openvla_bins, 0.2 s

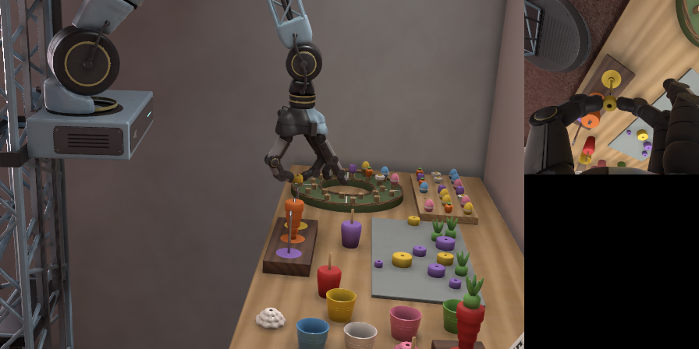R 85 12 1657, -4 96 29, 91 -9 40, 18, tips 0 -25 158, 30 95 176, 0 17 160, -30 106 171. Base. Camera 636, 3 -96 -29

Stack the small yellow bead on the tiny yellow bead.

128 136 131 128 128 128 6 128 128 128 128 128 128 128 128 128 128 128 128 128 128 128
